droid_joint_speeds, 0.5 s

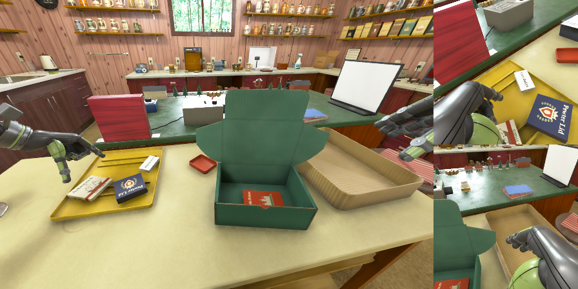R joints 93 65 -34 116 -89 100 -100, 402 -252 279, 17 54 -82, 95 -31 0, 96, tips 15 -12 123, 21 106 124, 4 106 125, -13 107 122, -28 104 102. L joints 125 94 -101 96 109 -77 12, 404 455 117, -4 -42 -91, -100 0 4, 72, tips 15 12 123, 15 -106 124, 6 -43 74, -10 -40 66, -21 -39 60. Torso joints 242. Base. Head 10 32. Camera 108 16 414, 84 14 -52, 17 -99 0

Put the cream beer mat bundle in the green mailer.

[0.00, 0.00, 0.00, 0.00, 0.00, 0.00, 0.00, 0.00, 0.000, 0.000, 0.000, 0.000, 0.000, 0.000, 0.000, 0.000, 0.000, 0.000, 0.000, 0.000, 0.000, 0.000, 0.000, -0.06, -0.02, 0.03, -0.37, 0.10, -0.11, -0.34, 0.25, 0.000, 0.000, 0.000, 0.000, 0.000, 0.000, 0.000, 0.000, 0.000, 0.000, 0.000, 0.000, 0.000, 0.000, 0.000, 0.000, 0.000, 0.000, 0.000, 0.00, 0.00]
